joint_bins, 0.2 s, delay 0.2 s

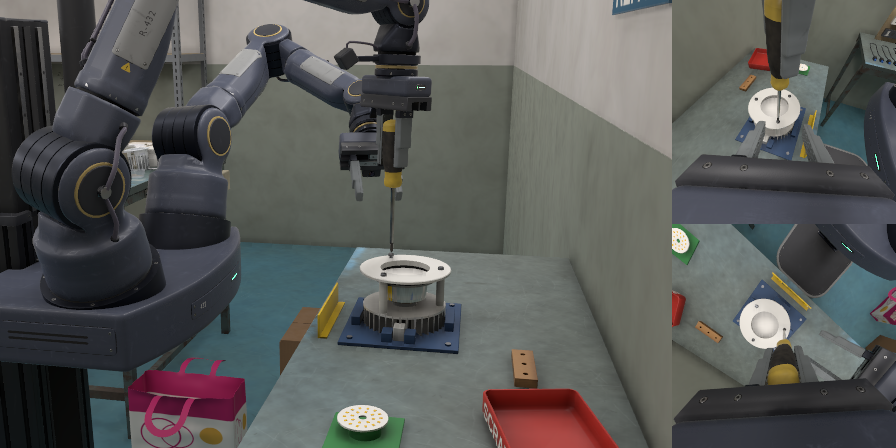R joints -61 45 -33 76 6 77 167, 432 67 249, -2 -3 -100, -70 71 0, 29. L joints 74 45 79 122 -17 35 -69, 404 131 184, 22 -79 -57, -96 -27 0, 52. Torso joints 505. Base. Camera 543 -1013 415, -17 95 -24, 98 18 0

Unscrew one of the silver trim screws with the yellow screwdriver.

138 123 148 130 112 125 52 0 128 128 127 128 128 128 128 121 129 128 128 128
